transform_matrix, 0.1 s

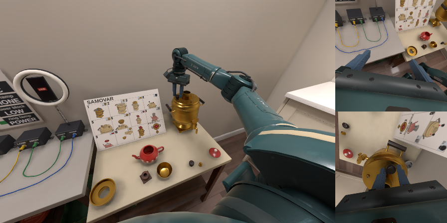R 561 -416 270, 0 0 -100, 92 38 0, 31. L 389 353 316, 53 -48 -70, -67 -74 0, 110. Base. Camera 103 -48 570, 68 -44 -58, -55 -84 0
right matrix: -0.382 0.924 0.003 0.561 0.924 0.382 0.000 -0.416 -0.001 0.003 -1.000 0.270; gripper: 0.031
left matrix: 0.515 -0.670 0.534 0.389 -0.467 -0.743 -0.481 0.353 0.719 -0.002 -0.695 0.316; gripper: 0.110
base: 0.000 0.000 0.000

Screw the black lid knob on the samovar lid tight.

right matrix: -0.594 0.804 0.003 0.561 0.804 0.594 0.001 -0.416 -0.001 0.003 -1.000 0.265; gripper: 0.027
